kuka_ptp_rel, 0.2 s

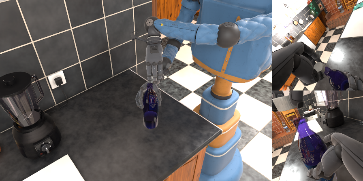R joints 15 12 -33 100 -6 -48 92, 550 -51 143, 42 69 -60, 86 -52 0, 65, tips 17 7 124, 27 87 125, 6 90 125, -16 86 121. L joints 88 -16 -90 57 46 -113 115, 545 -47 298, 10 14 -98, -62 -77 -17, 23, tips 16 -26 123, 25 -67 125, 6 -66 125, -14 -59 121. Torso joints 551. Camera 1073 535 879, -47 -61 -64, -77 64 -5

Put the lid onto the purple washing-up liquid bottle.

R: PTP_REL {A1 -0.23, A2 -0.15, A3 -0.04, A4 -0.46, A5 -0.36, A6 0.56, A7 0.16}
R: GRIP(50.5)
L: PTP_REL {A1 -0.58, A2 -2.65, A3 -0.66, A4 -4.57, A5 -0.30, A6 1.31, A7 0.01}
L: GRIP(8.8)
